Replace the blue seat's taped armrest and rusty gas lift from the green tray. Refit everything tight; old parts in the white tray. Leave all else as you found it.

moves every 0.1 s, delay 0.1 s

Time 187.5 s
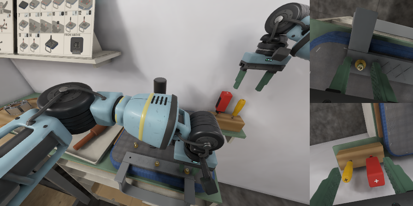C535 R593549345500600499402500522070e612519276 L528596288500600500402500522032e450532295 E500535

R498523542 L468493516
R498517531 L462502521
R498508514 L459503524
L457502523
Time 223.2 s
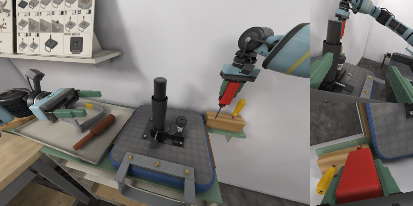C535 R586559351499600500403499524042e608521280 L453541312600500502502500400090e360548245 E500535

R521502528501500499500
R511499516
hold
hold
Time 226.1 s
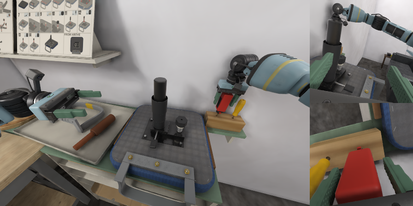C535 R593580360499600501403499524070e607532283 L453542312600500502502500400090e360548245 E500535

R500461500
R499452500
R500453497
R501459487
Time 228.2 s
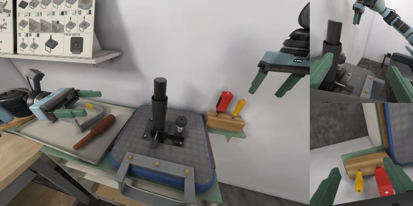C535 R596543324499600501403499524070e628518259 L453542312600500502502500400090e360548245 E500535

hold
hold
hold
hold
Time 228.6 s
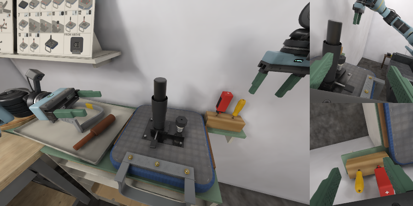C535 R596543324499600501403499524070e628518259 L453542312600500502502500400090e360548245 E500535

hold
hold
hold
hold
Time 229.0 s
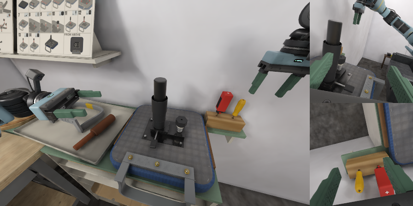C535 R596543324499600501403499524070e628518259 L453542312600500502502500400090e360548245 E500535

done
